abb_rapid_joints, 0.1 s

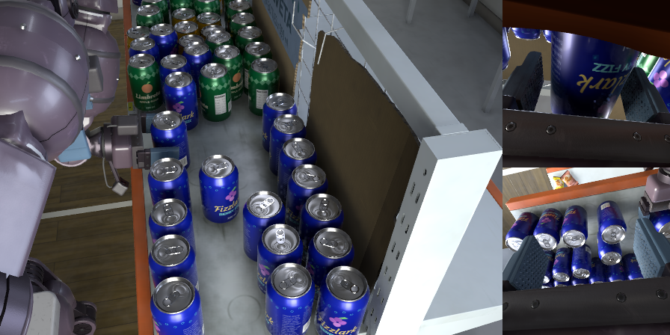R joints 131 72 -69 124 -51 97 -94, 442 -123 258, 0 0 -100, 0 100 0, 94. L joints 142 30 -129 138 -151 102 -25, 561 47 68, 99 2 -13, -2 100 0, 85. Torso joints 176. Camera 566 -676 683, 15 70 -70, 98 -20 0
T_ROB_R: MoveAbsJ [131.2,72.0,-68.7,123.9,-50.9,97.4,-94.4], vmax, fine, tool0;
T_ROB_R: g_MoveTo 94.0;
T_ROB_L: MoveAbsJ [142.3,29.6,-129.1,137.8,-151.2,101.6,-24.9], vmax, fine, tool0;
T_ROB_L: g_MoveTo 84.9;
Set_torso [176.0];

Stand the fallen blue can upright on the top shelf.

T_ROB_L: g_MoveTo 90.4;
